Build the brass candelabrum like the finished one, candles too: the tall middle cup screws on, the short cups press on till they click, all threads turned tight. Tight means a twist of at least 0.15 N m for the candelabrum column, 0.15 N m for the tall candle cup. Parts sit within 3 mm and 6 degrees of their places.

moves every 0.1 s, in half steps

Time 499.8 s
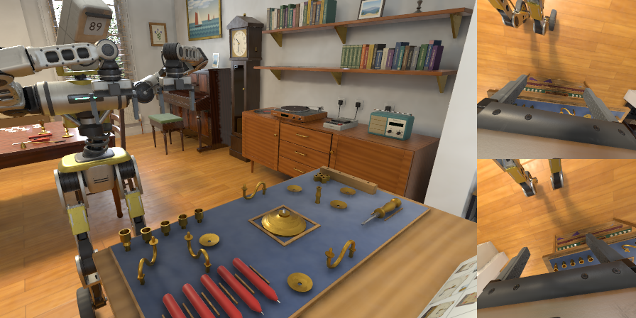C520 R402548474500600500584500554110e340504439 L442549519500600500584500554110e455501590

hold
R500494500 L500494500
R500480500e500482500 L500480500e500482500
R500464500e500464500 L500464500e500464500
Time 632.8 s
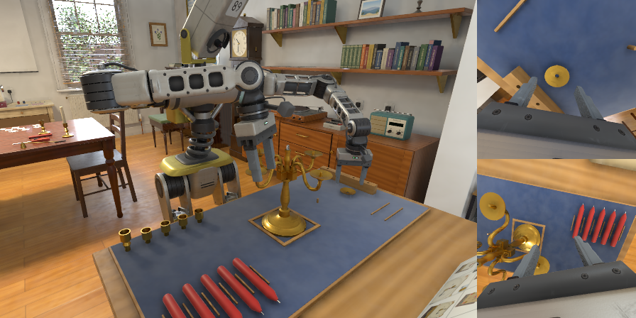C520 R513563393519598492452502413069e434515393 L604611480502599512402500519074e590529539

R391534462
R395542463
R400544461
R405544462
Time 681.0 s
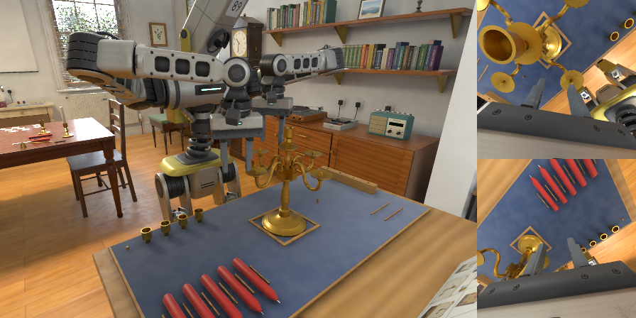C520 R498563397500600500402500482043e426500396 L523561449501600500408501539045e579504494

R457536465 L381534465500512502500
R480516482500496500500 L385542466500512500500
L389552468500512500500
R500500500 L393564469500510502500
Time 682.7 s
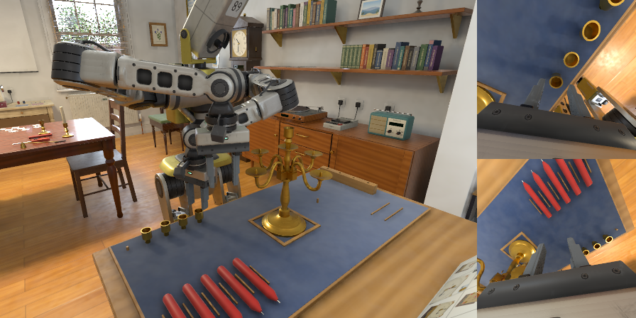C520 R492568392500600500402500479043e421503395 L470606434500600500418500557045e534527456

L502540500
L502548500
L500542500
L500526500e498522502
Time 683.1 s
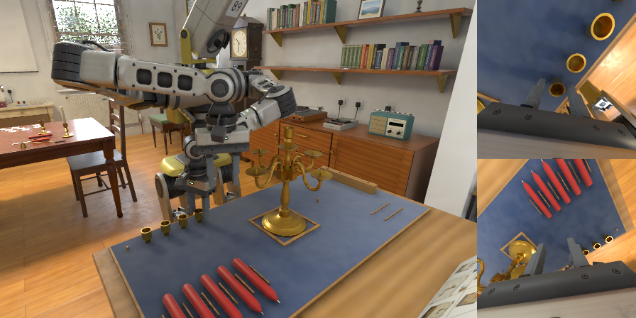C520 R492568392500600500402500479043e421503395 L470615435500600500418500557045e533532456

Le502514502
L500500500
L500500500500500500460
L500500500500500500460
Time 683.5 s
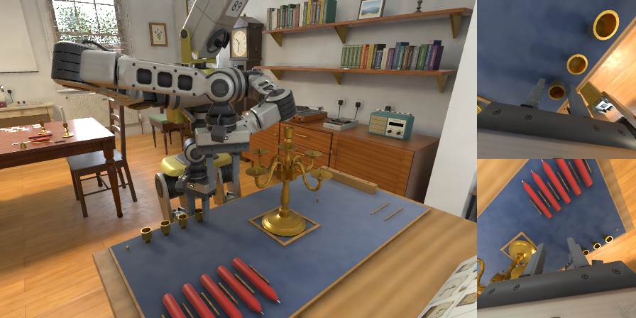C520 R492568392500600500402500479043e421503395 L470616434500600500418500557033e533534457

L500500500500500500468
hold
hold
hold
L500476500
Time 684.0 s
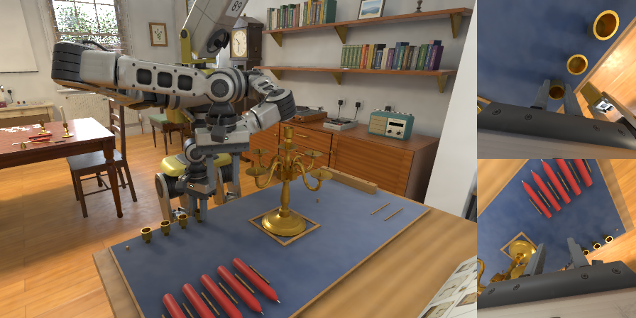C520 R492568392500600500402500479043e421503395 L470616435500600500418500557026e533534457

L502450500
L514428503500498500500
L525414509500494500500
L541402512500494500500
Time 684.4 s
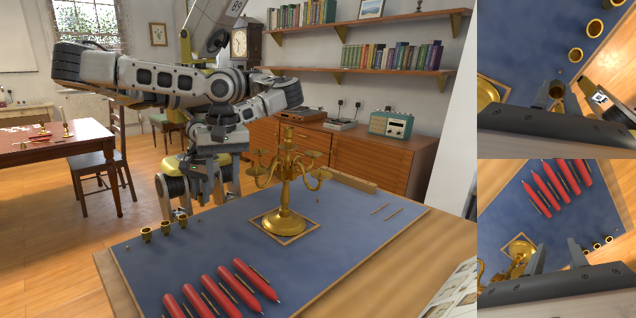C520 R492568392500600500402500479043e421503395 L474599436499600500417500555026e538525457

L553396516500494500500
L560398518500492500500
L564402521500492500500
L572406522502492502500
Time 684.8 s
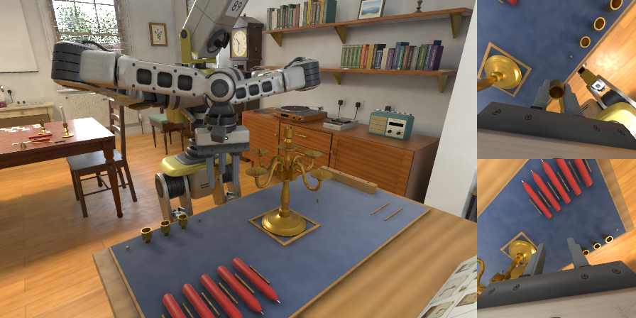C520 R492568392500600500402500479043e421503395 L487578440499600499414500551026e552512464

L578410522502492502500
L586420521500490500500
L594428520500490500500
L603442519500490502500
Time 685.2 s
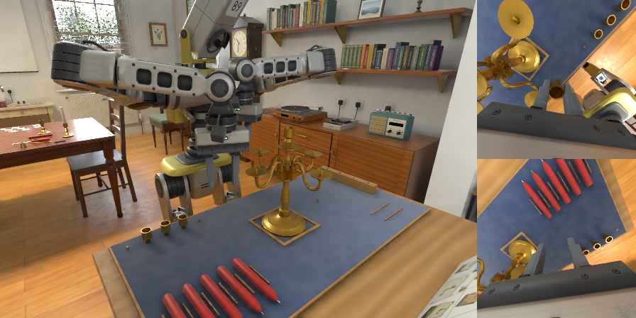C520 R492568392500600500402500479043e421503395 L506561444498600498410499545026e568504478

L609454517500490502500
L615470514500490500500
L618482510500490500500
L620494509500490500500e543512585
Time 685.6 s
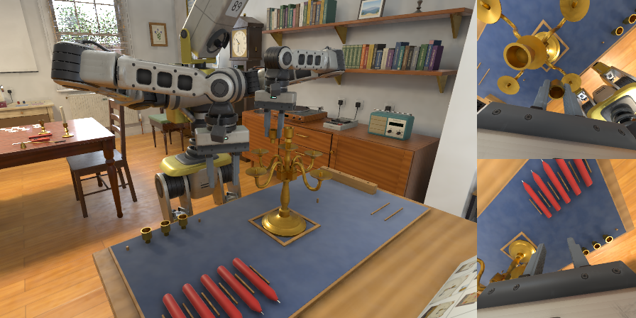C520 R492568392500600500402500479043e421503395 L530555447496600498407498538026e582505497

L620504507500490500500
L616512502500490500500
L606518501500492500500
L582520501500492500500
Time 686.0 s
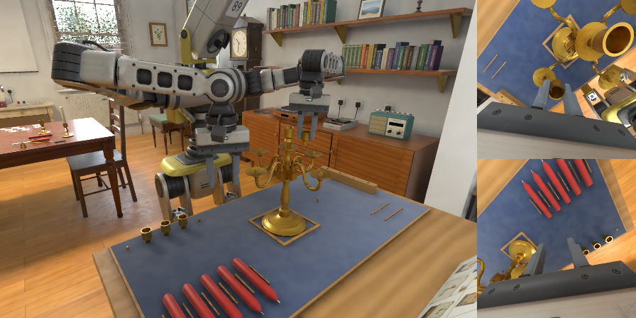C520 R492568392500600500402500479043e421503395 L554558447496600497405497532026e588510512

L554518500500494500500
L526512499
hold
hold
hold
